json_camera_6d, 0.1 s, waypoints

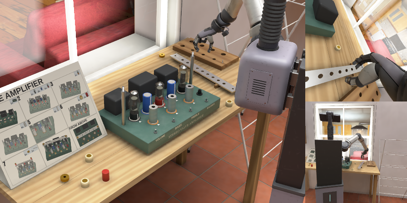R 232 -238 2152, -3 84 53, -97 -14 17, 38, tips 13 14 105, 20 65 105, 5 64 105, -8 34 55. Base. Camera 1080, 2 -84 -54
{"arm": {"position": [0.232, -0.238, 2.152], "rotation": [-0.223, 0.516, -0.827, -0.974, -0.142, 0.174], "gripper": 0.038, "thumb": [0.013, 0.014, 0.105], "index": [0.020, 0.065, 0.105], "middle": [0.005, 0.064, 0.105], "ring": [-0.008, 0.034, 0.055]}, "base": [0.000, 0.000, 0.000]}

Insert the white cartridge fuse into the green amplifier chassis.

{"arm": {"position": [0.290, -0.235, 2.205], "rotation": [-0.425, 0.483, -0.766, -0.905, -0.248, 0.346], "gripper": 0.039, "thumb": [0.013, 0.014, 0.105], "index": [0.021, 0.066, 0.105], "middle": [0.004, 0.064, 0.105], "ring": [-0.008, 0.034, 0.055]}, "base": [0.000, 0.000, 0.000]}
